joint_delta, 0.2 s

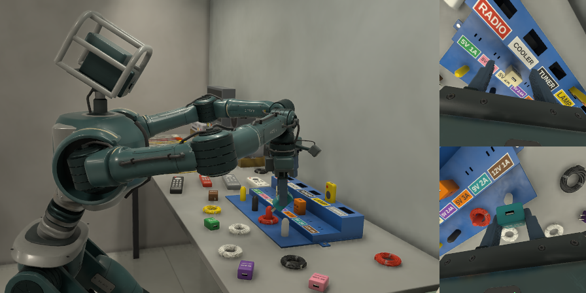R joints 103 28 -92 82 99 -95 61, 524 -126 108, 5 -1 -100, -12 -99 0, 39. L joints 106 20 -99 64 -84 93 -89, 590 146 111, 11 11 -99, 74 -67 0, 64. Torso joints 245. Base. Camera 270 -1221 463, 7 98 -19, 100 -7 2

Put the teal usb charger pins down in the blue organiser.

R509490490518435561480490 L489556518496546520519500 B500500500
